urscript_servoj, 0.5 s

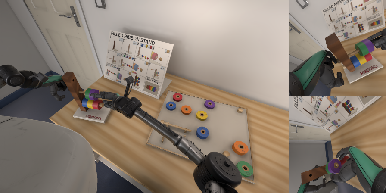R joints 72 22 -67 97 52 -36 139, 577 169 142, 4 100 2, 71 -2 -70, 57, tips 15 10 125, 24 83 125, 6 83 125, -10 41 66, -22 39 59. L joints 99 81 -78 110 82 -59 32, 560 319 137, -1 -18 -98, -100 5 0, 19, tips 17 -23 106, 17 -71 108, 7 -44 74, -10 -40 66, -21 -39 59. Torso joints 148. Base. Camera 178 -152 601, 67 17 -72, 20 -98 -4
servoj([1.2585, 0.3926, -1.1749, 1.6890, 0.9002, -0.6197, 2.4179]) # right
rq_move(103) # right
set_thumb([0.015, 0.010, 0.125]) # right
set_index([0.024, 0.083, 0.125]) # right
set_middle([0.006, 0.083, 0.125]) # right
set_ring([-0.010, 0.041, 0.066]) # right
set_little([-0.022, 0.039, 0.059]) # right
servoj([1.7213, 1.4116, -1.3627, 1.9185, 1.4259, -1.0218, 0.5576]) # left
rq_move(205) # left
set_thumb([0.017, -0.023, 0.106]) # left
set_index([0.017, -0.071, 0.108]) # left
set_middle([0.007, -0.044, 0.074]) # left
set_ring([-0.010, -0.040, 0.066]) # left
set_little([-0.021, -0.039, 0.059]) # left
set_torso([0.148])
set_base([0.000, 0.000, 0.0000])

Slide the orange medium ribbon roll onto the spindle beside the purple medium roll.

servoj([1.2849, 0.7085, -1.1434, 1.8618, 1.1782, -0.6553, 2.2131]) # right
rq_move(101) # right
set_little([-0.021, 0.039, 0.059]) # right
servoj([1.7190, 1.4109, -1.3647, 1.9179, 1.4242, -1.0194, 0.5578]) # left
rq_move(206) # left
set_index([0.017, -0.070, 0.108]) # left
set_ring([-0.010, -0.041, 0.066]) # left
set_little([-0.021, -0.039, 0.060]) # left
set_torso([0.149])
set_base([0.000, 0.000, 0.0002])
